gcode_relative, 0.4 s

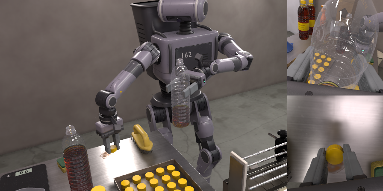R 462 -570 80, -1 0 -100, 26 -97 0, 30. L 505 -300 279, 34 -92 -18, -94 -34 0, 73. Camera 1378 -773 692, -86 33 -39, 38 92 -7

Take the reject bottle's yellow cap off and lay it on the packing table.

T1 G91 G1 X-1.0 Y0.4 Z-51.7 A0.0 B0.2 C-4.1 S0.0
T2 G91 G1 X0.0 Y0.0 Z0.0 A0.0 B0.0 C0.0 S70.0
